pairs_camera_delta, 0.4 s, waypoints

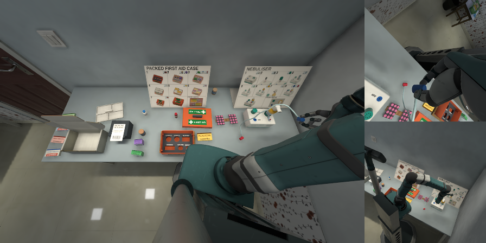R 529 -7 532, -22 -10 97, -13 99 7, 4, tips 16 33 124, 16 59 125, 7 45 63. Base. Camera 822, 0 -40 -92

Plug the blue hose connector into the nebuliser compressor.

position x=+17 y=-40 z=-29 rotation rx=+9.1 ry=-3.8 rz=-23.6 grip=-4 thumb thumb_x=+4 thumb_y=+26 thumb_z=-11 index index_x=+4 index_y=-26 index_z=-12 middle middle_x=+0 middle_y=+0 middle_z=+0 | base forward=+0 left=+0 turn_left=+0.0
